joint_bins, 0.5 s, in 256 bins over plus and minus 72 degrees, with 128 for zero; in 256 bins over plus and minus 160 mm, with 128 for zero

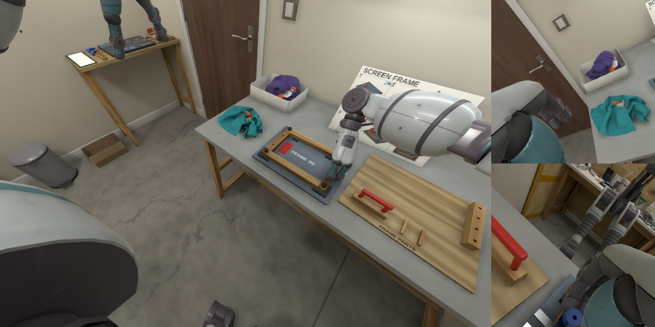R joints 109 25 -99 75 115 -101 -130, 693 -86 65, 0 0 -100, -100 -2 0, 19, tips 21 38 153, 34 77 155, 9 78 155. L joints 37 79 27 119 82 -95 24, 541 517 445, 0 0 -100, -100 0 0, 119, tips 21 13 152, 30 -130 154, 6 -130 154. Torso joints 452. Base. Camera 198 35 602, 55 29 -78, 46 -89 0

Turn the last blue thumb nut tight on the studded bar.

125 153 132 152 134 188 216 3 129 138 125 127 123 126 127 125 126 128 128 128 128 128 128 128 255 128 128 128 128 128 128 128 128 128 127 128 128 128
